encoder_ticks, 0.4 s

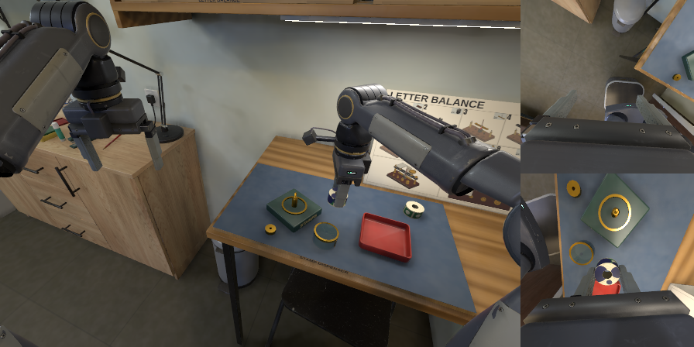R joints 1 23 23 71 -28 94 -59, 487 -202 113, 0 0 -100, 98 -19 0, 43. L joints -14 20 2 50 -22 115 7, 453 248 236, 0 0 -100, 0 -100 0, 110. Torso joints 315. Base. Camera 60 -2 499, 80 -2 -60, -3 -100 0
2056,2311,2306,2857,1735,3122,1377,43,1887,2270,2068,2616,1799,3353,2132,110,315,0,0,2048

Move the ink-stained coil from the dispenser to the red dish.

2187,2201,2270,2972,1769,3058,1238,38,1886,2271,2068,2615,1799,3353,2132,110,315,0,0,2048
